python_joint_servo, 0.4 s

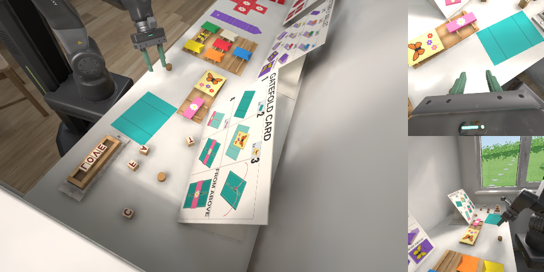R joints -45 -5 129 -38 59 105, 335 34 74, 41 -34 -85, -63 -77 0, 46. Torso joints 227. Base. Camera 585 -544 622, 0 53 -85, 96 25 15
arm.servo_j([-0.779, -0.083, 2.244, -0.666, 1.030, 1.833])
arm.gripper.move(0.046)
torso.move(0.227)
base.move(0.000, 0.000, 0.000)

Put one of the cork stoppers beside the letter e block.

arm.servo_j([-0.922, -0.047, 2.222, -0.672, 0.935, 1.717])
